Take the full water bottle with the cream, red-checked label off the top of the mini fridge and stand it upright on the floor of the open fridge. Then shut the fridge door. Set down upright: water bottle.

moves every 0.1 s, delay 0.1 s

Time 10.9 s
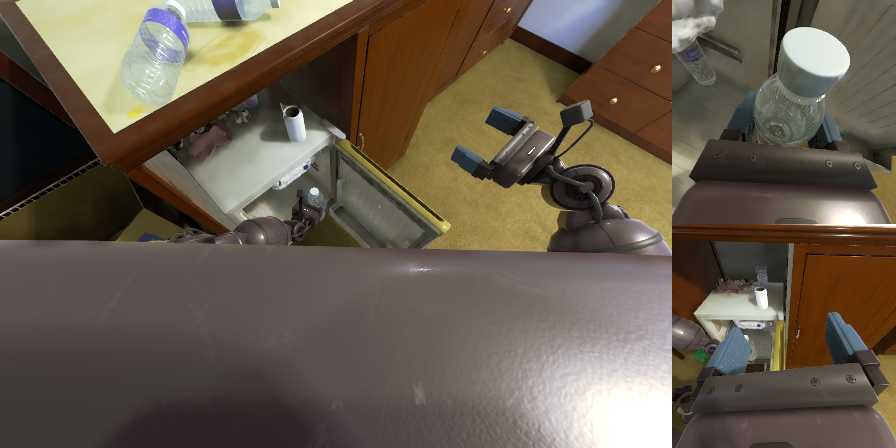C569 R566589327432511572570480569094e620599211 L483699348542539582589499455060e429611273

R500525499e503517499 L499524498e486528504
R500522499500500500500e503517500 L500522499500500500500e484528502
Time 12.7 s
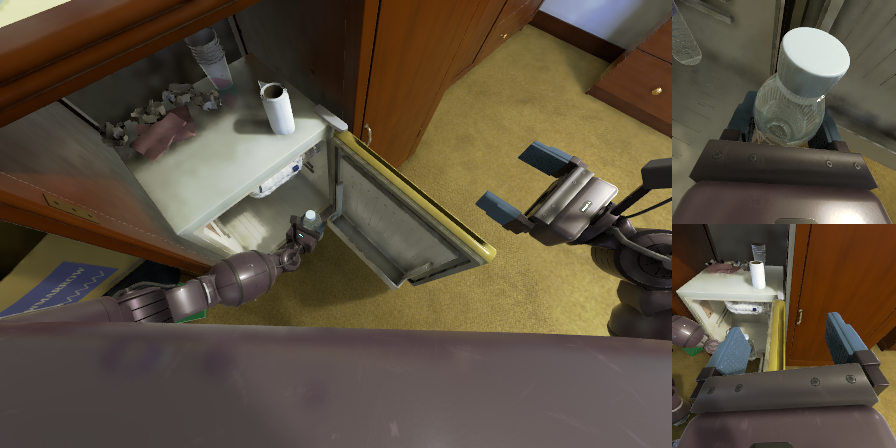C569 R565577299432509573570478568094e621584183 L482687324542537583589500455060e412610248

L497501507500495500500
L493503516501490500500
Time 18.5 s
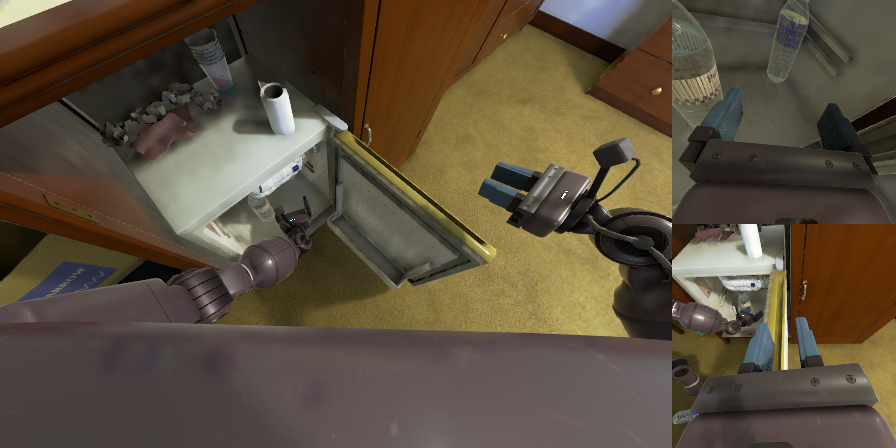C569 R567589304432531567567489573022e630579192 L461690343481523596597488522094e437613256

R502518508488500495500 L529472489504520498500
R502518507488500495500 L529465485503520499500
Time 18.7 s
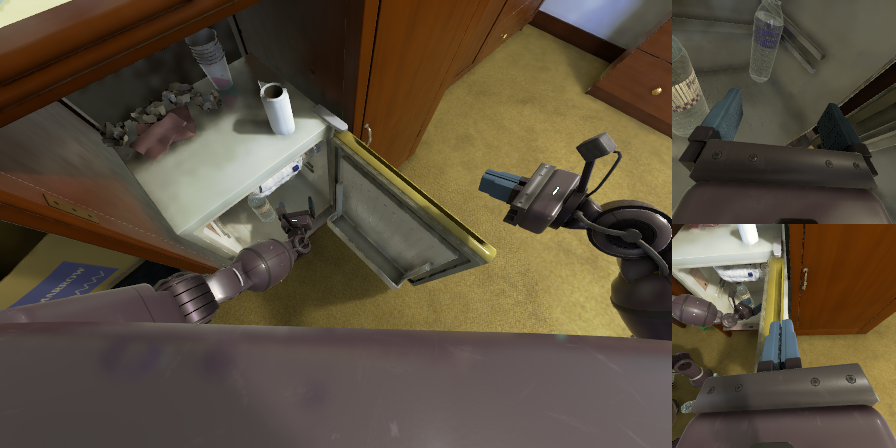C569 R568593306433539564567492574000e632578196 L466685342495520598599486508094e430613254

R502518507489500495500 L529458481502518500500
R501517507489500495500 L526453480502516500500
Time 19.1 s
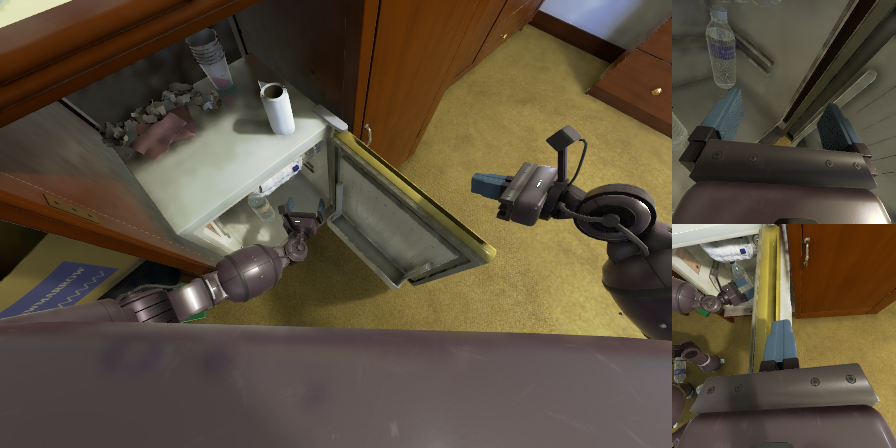C569 R568600309436553556566500575000e634578204 L478668334519518596598485484094e414611247

R500516507489501494500 L517448479501511500500e470491487
R499516506489501494500 L513447478502510500500e471490489
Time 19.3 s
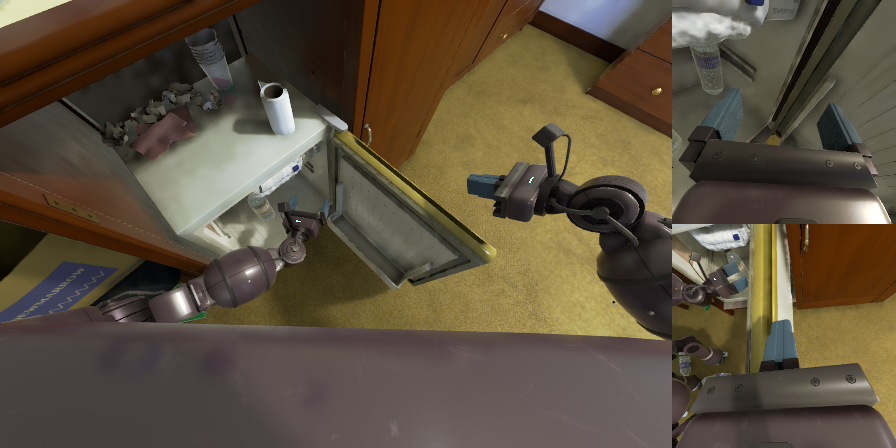C569 R569604310439560552567504574000e635578208 L482657330528518594596485475094e407610243

R500517506489501495500 L509448477502509501500e471488491
R500516505489501495500 L503448476502508501500e470486491
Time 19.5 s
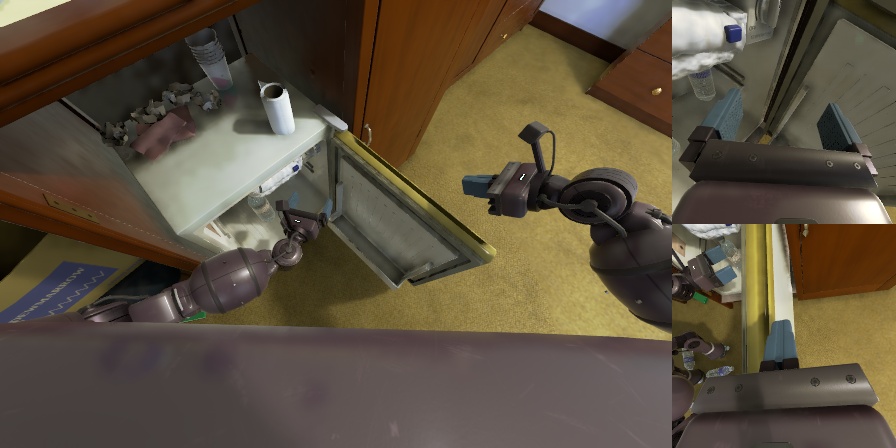C569 R568608311443568546568508573000e636579214 L485644323535517592593486467094e399607240

R499515505489501494500 L498449474502508501500e468483492
R499515505489501494500 L491452471503507501500e465481490
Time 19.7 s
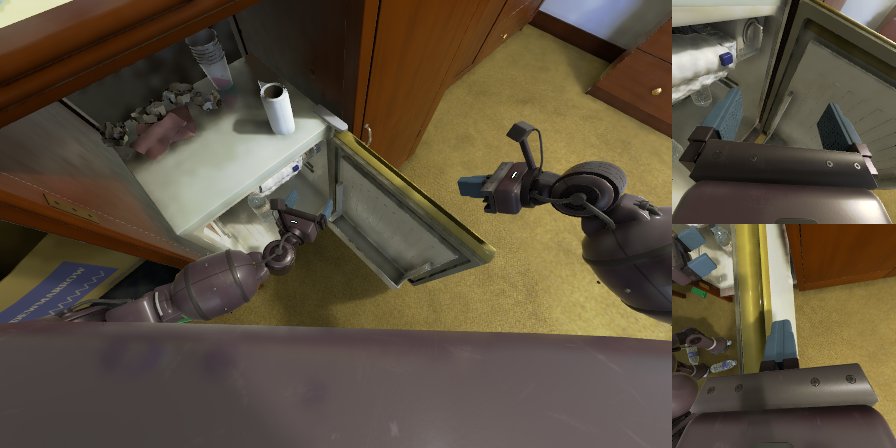C569 R568611312445572542568510572000e636579216 L485636320539516591592487463094e395605239

R499515506489501494500 L485455469504506501500e464478488
R499516505489501494500 L478460466504505501500e462474484
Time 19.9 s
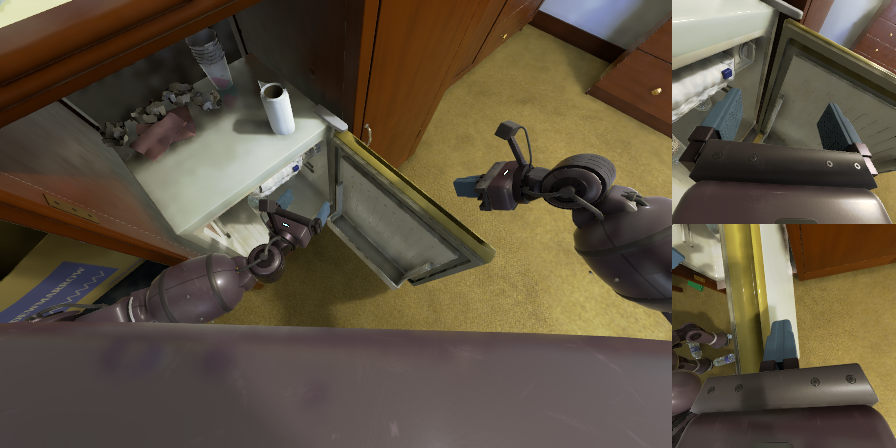C569 R568614313448577537569513571000e636579221 L483626313544515589590488458094e388601238

R498514505489501494500 L473464465504505501500e461469480
R498515504489501494500 L468470464504504502500e461465476
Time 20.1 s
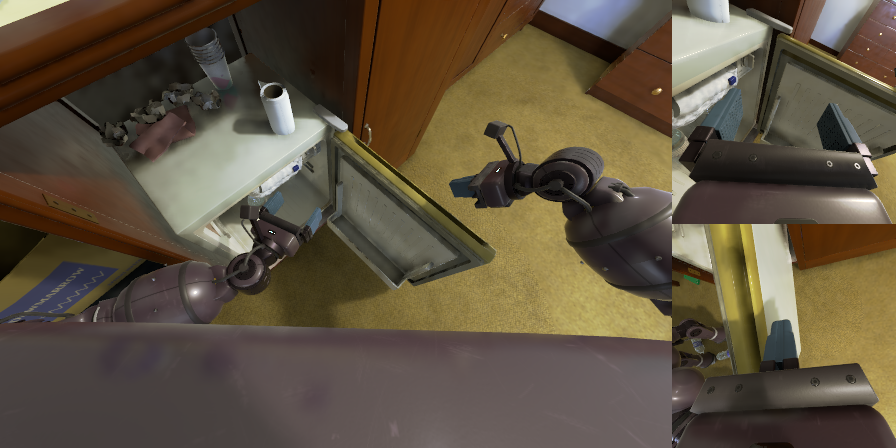C569 R568617314452582531570515569000e636579225 L478618306547513587588490454094e381596235

R498515505489501494500 L465475463504503502500e462461475
R498515504489502494500 L463480462504503501500e463457475
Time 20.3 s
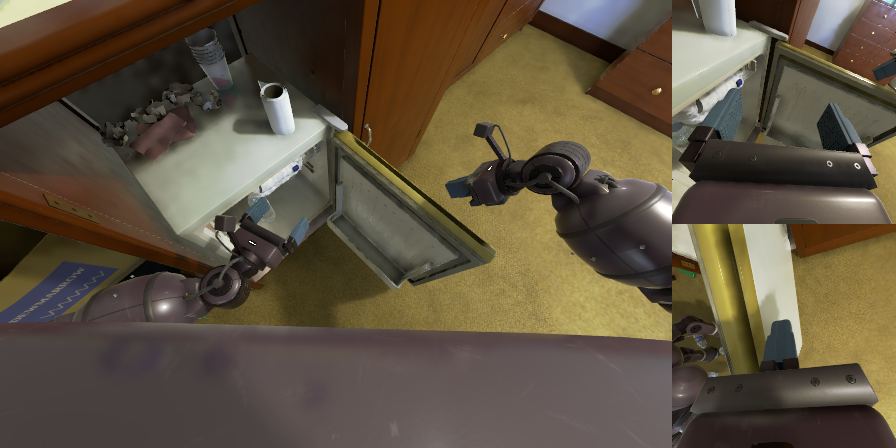C569 R568620315455586524572518567000e635580230 L472612299549512586587492451094e372589230

R498514504490502494500 L461483462505503501500e465452477
R498512503491501495500 L461484463505502501500e467448481
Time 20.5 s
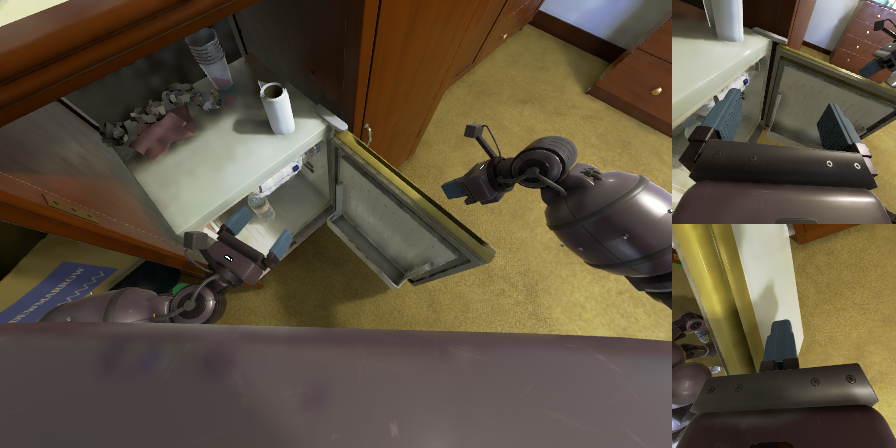C569 R567623316459590518573520565000e634581234 L464608290551510585586494449094e365580225

R499510503492501496500 L461485463504502501500e471446487
R499509502494501496500 L466487467504502501500e476450494
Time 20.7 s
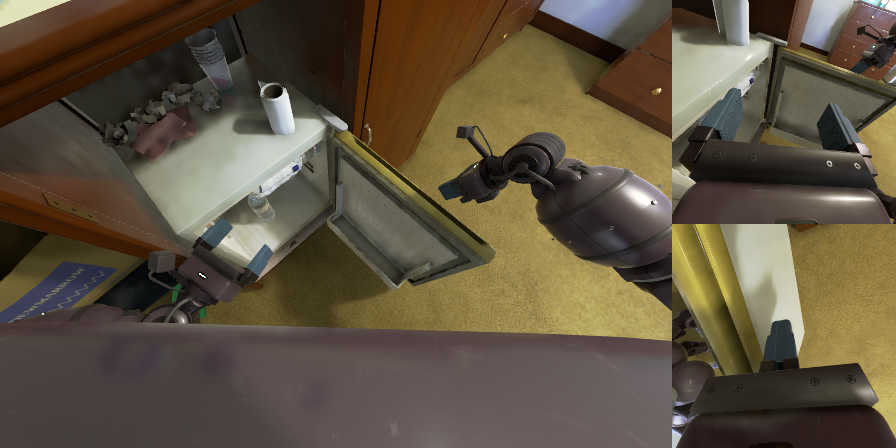C569 R567626317463592512575522563000e632582240 L454604281553508584585497447094e355564220

R499507502495501497500 L473490474503502501500
R499504501497500498500 L483492484
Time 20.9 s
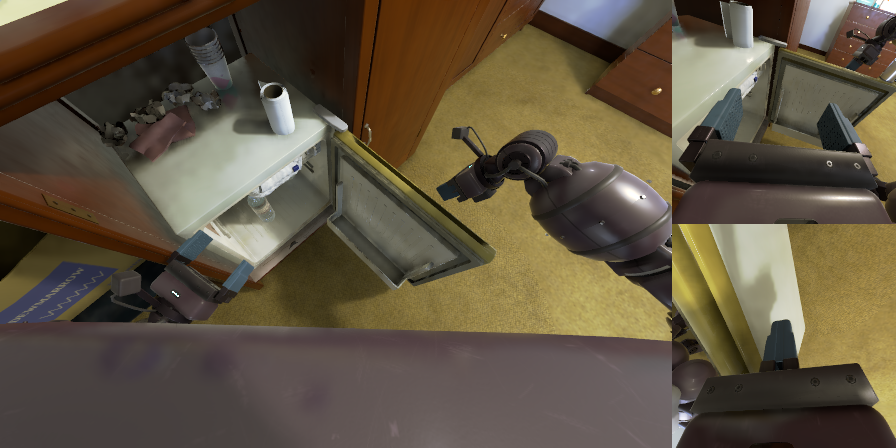C569 R567627317465593509575522562000e631582241 L450602276554507584584498446094e352558219

L492497493
hold
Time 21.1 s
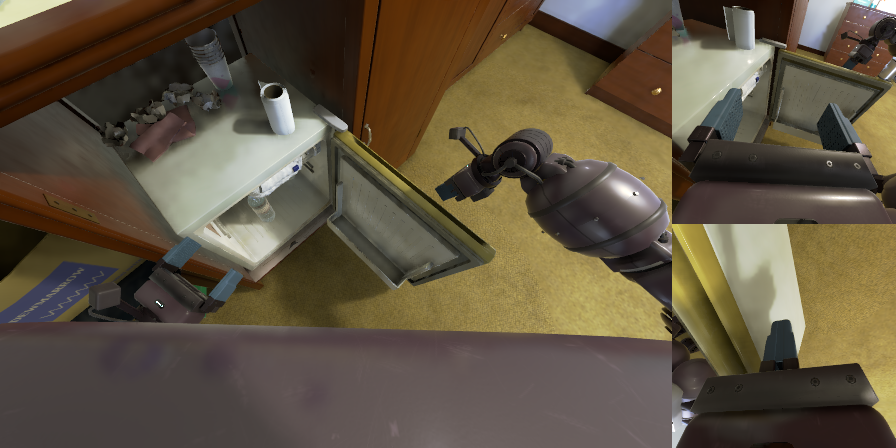C569 R567628317466594507576523561000e631583242 L447601273555507583584499445094e350552220

hold
R499500499
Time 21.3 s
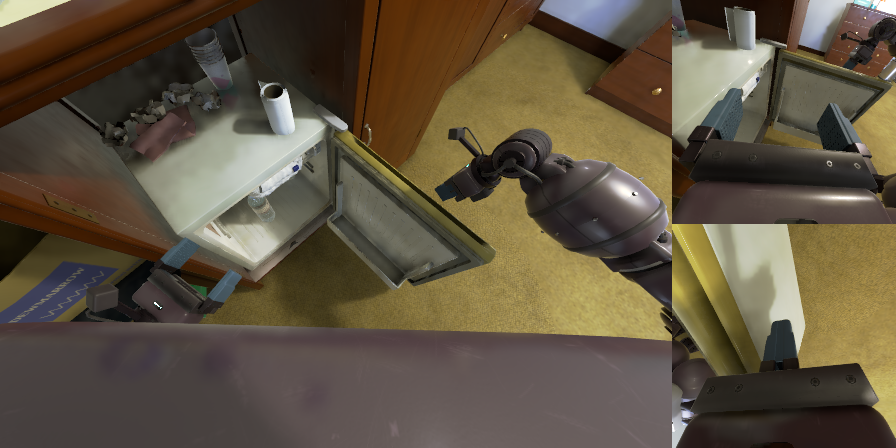C569 R566628317466594507576522561000e631583242 L447601273555506583584499445094e350552220

R494500495
R488500489 L499500500
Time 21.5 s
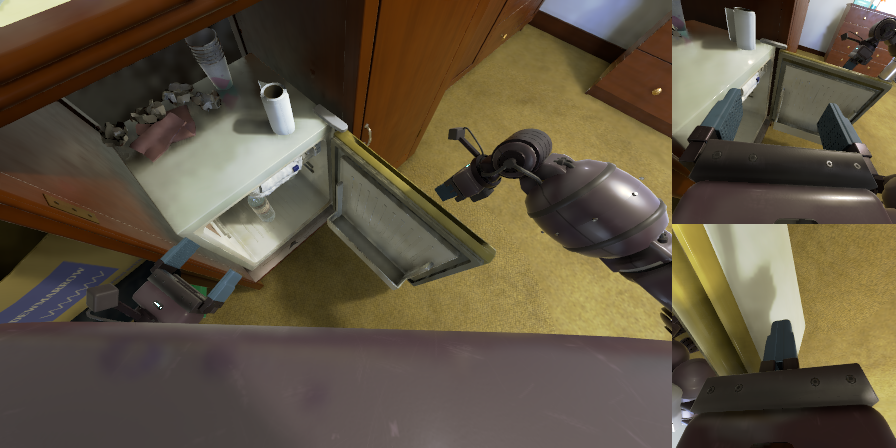C569 R566628317466594508576522561000e630583242 L447601273555506584584499445094e350552220

R485500485499500500500
R484500484
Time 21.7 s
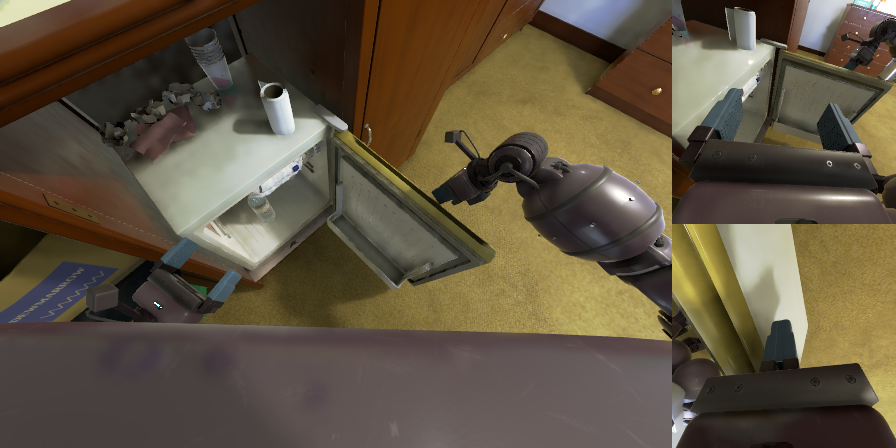C569 R563628314466594507576523561000e630583242 L446601273555506584584499445094e350552220

R484500483
R482500481500501500500
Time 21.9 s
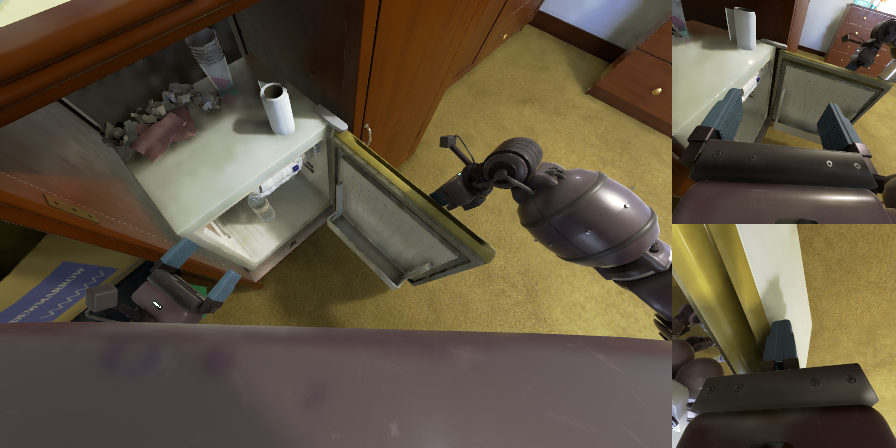C569 R560628311466594507576523561000e630584241 L446601273555506584584499445094e350552220

R477500477
R471500474
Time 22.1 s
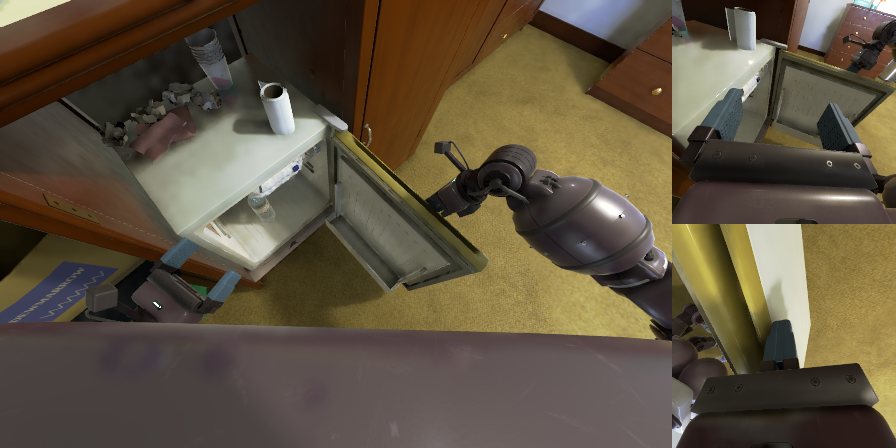C569 R555628306466594507576523561000e628586238 L446601273555506584584499445094e350552220

R464500472
R458500470499501500500
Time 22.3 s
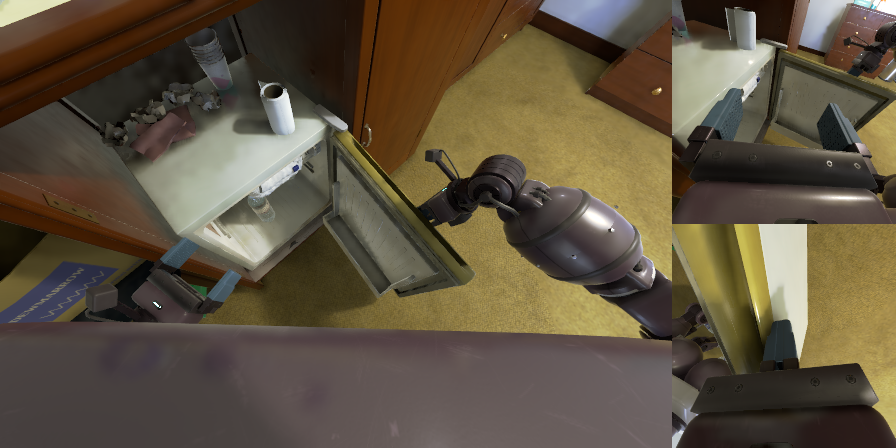C569 R550628302466594507576523560000e627588238 L446601273555506584584499445094e350552220

R454501472
R451500475499501500500
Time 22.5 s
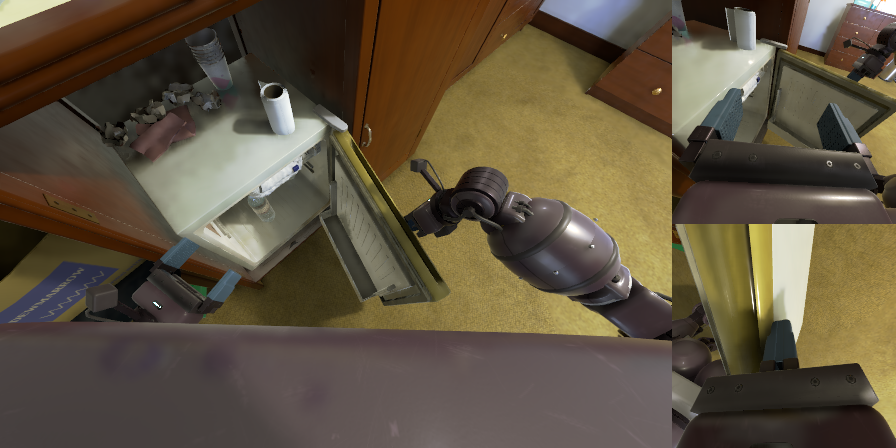C569 R541628296467594507577523560000e623592237 L446601273555506584584499445094e350552220

R449500479
R447500482500501501500
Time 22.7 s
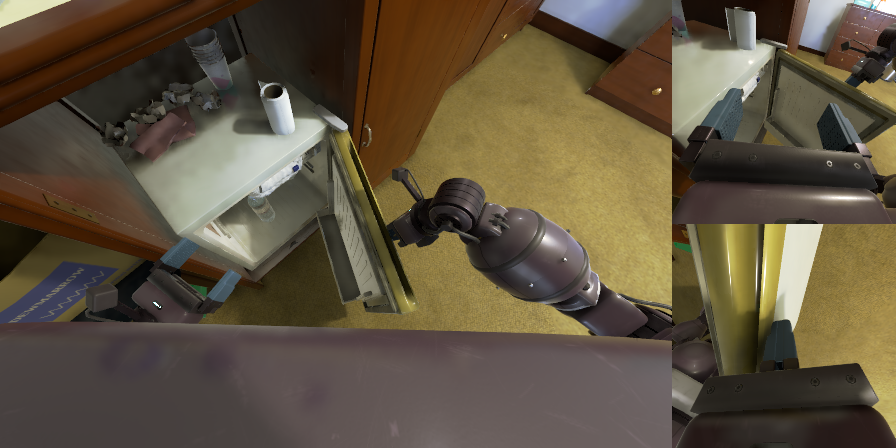C569 R531628291467594507577523559000e617597237 L446601273555506584584499445094e350552220

R446500487500501501500
R445500491
